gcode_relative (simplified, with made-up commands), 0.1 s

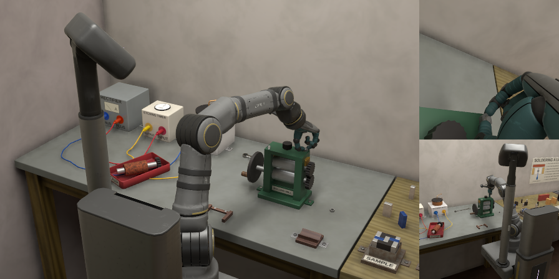R 552 -86 162, -1 1 -100, 80 -60 -1, 2, tips 13 29 91, 16 49 92, 5 38 53. Base. Camera -874 -621 961, 76 46 -45, 51 -86 -1

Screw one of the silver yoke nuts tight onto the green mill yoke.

G91 G1 X0.5 Y-0.6 Z0.0 A0.3 B0.0 C-1.6 S0.0
